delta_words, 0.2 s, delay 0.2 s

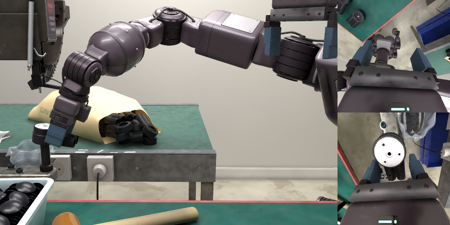R -267 247 813, -38 92 1, 0 -1 100, 68. L 230 32 619, 0 100 0, -70 0 71, 94. Camera 323, 0 23 97, 100 0 0

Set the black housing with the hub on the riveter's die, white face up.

R right 15 up 12 L up 1
